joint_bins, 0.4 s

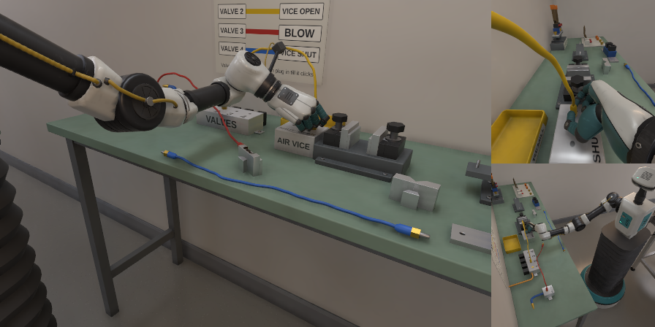R joints 48 18 43 -40 -72 129, 617 -563 926, 54 -35 -76, -50 -86 5, 3, tips 20 34 106, 18 59 109, 7 45 63, -10 43 56, -22 42 50. Torso joints 347. Base. Camera -199 -662 1181, 86 30 -41, 33 -94 0

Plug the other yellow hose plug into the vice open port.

128 127 128 128 128 128 34 126 123 128 127 135 128 128 126 134 128 127 130 128 126 132 128 128 128 128
